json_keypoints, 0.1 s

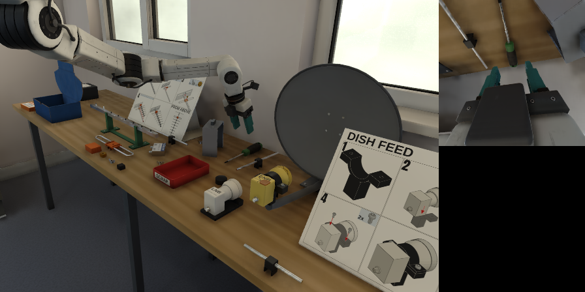R 945 -162 121, 37 -5 -93, 14 99 0, 56. Base. Camera -3 -773 526, 73 56 -39, 61 -79 2
{"arm": {"points": [900.5, -156.0, 232.1, 939.4, -199.8, 120.7, 949.8, -124.5, 120.7]}, "base": [0.0, 0.0, 0.000]}

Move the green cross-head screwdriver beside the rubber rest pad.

{"arm": {"points": [922.4, -160.5, 190.7, 961.3, -204.3, 79.3, 971.8, -129.0, 79.3]}}
